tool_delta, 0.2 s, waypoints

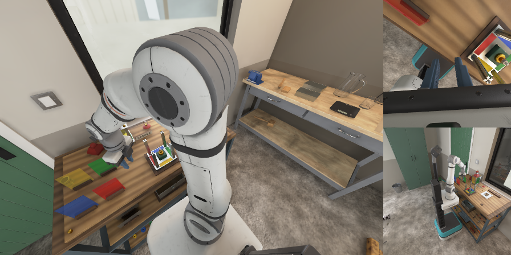R -276 499 291, 0 100 0, 19 0 98, 25. Base. Camera 707, 0 70 72, 100 0 0

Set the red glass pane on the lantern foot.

R524469504500500470500 B500500500
